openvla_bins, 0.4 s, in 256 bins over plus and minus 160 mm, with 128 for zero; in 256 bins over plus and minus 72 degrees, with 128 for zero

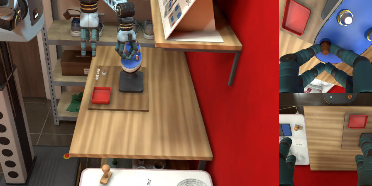R -183 -180 1164, -5 82 57, -2 -57 82, 112, tips 19 -66 131, 19 66 131, -19 66 131, -19 -66 131. L -60 -174 1483, 1 89 47, 89 -22 40, 12, tips 18 14 131, 19 -14 131, -19 -7 128, -19 5 128. Base. Camera 940, 5 -82 -57

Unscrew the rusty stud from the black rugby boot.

128 128 128 128 128 128 255 128 128 128 128 128 128 128 128 128 128 128 128 133 123 136 132 60 81 0 128 128 128 128 128 128 128 128 128 128 128 128 128 128 128
